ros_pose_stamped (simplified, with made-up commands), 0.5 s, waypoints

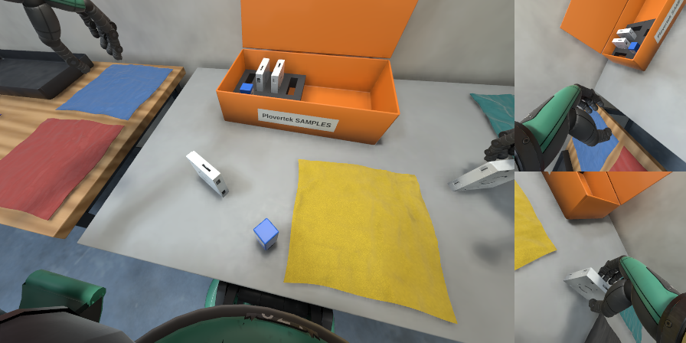R 443 -388 69, 7 -25 -97, 95 32 -1, 45, tips 15 17 124, 21 77 126, 4 77 125, -12 78 121, -27 79 110. L 471 390 209, 11 23 -97, -91 42 0, 45, tips 14 -16 124, 21 -77 125, 4 -77 125, -12 -77 122, -28 -79 109. Base. Head 12 44. Camera 190 17 360, 49 15 -86, 20 -98 -6
right_pose: {position: {x: 0.4428, y: -0.3881, z: 0.0688}, orientation: {x: 0.577, y: 0.806, z: -0.081, w: 0.101}}
right_gripper: {position: 0.0449}
right_thumb: {thumb_x: 0.0146, thumb_y: 0.0169, thumb_z: 0.1242}
right_index: {index_x: 0.0213, index_y: 0.0768, index_z: 0.1255}
right_middle: {middle_x: 0.0036, middle_y: 0.0769, middle_z: 0.1253}
right_ring: {ring_x: -0.0123, ring_y: 0.0778, ring_z: 0.1212}
right_little: {little_x: -0.0271, little_y: 0.0793, little_z: 0.1095}
left_pose: {position: {x: 0.4709, y: 0.3900, z: 0.2094}, orientation: {x: -0.534, y: 0.836, z: 0.068, w: 0.106}}
left_gripper: {position: 0.0455}
left_thumb: {thumb_x: 0.0145, thumb_y: -0.0162, thumb_z: 0.1239}
left_index: {index_x: 0.0213, index_y: -0.0767, index_z: 0.1254}
left_middle: {middle_x: 0.0036, middle_y: -0.0767, middle_z: 0.1252}
left_ring: {ring_x: -0.0123, ring_y: -0.0772, ring_z: 0.1220}
left_little: {little_x: -0.0279, little_y: -0.0790, little_z: 0.1095}
base: {forward: 0.0000, left: 0.0000, turn_left: 0.000}
head: {pan: 0.211, tilt: 0.767}

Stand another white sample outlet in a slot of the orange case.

right_pose: {position: {x: 0.4430, y: -0.3881, z: 0.0691}, orientation: {x: 0.578, y: 0.806, z: -0.080, w: 0.101}}
right_gripper: {position: 0.0388}
right_thumb: {thumb_x: 0.0148, thumb_y: 0.0213, thumb_z: 0.1242}
right_index: {index_x: 0.0213, index_y: 0.0738, index_z: 0.1255}
right_middle: {middle_x: 0.0036, middle_y: 0.0753, middle_z: 0.1253}
right_ring: {ring_x: -0.0122, ring_y: 0.0732, ring_z: 0.1213}
right_little: {little_x: -0.0272, little_y: 0.0753, little_z: 0.1095}
left_pose: {position: {x: 0.4710, y: 0.3902, z: 0.2092}, orientation: {x: -0.534, y: 0.836, z: 0.068, w: 0.106}}
left_gripper: {position: 0.0457}
left_thumb: {thumb_x: 0.0146, thumb_y: -0.0160, thumb_z: 0.1239}
left_index: {index_x: 0.0213, index_y: -0.0769, index_z: 0.1254}
left_middle: {middle_x: 0.0037, middle_y: -0.0760, middle_z: 0.1251}
left_ring: {ring_x: -0.0122, ring_y: -0.0766, ring_z: 0.1220}
left_little: {little_x: -0.0279, little_y: -0.0792, little_z: 0.1095}
base: {forward: 0.0004, left: -0.0001, turn_left: 0.000}
